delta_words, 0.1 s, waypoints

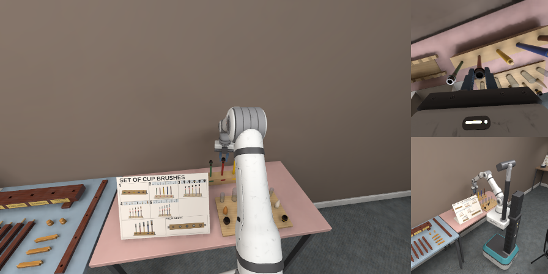R 107 632 697, 0 100 -2, 100 0 -9, 24. Base. Camera 819, 0 56 83, 100 0 0

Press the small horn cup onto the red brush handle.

R up 5 near 1 tipaway 0 close 24 B499500500
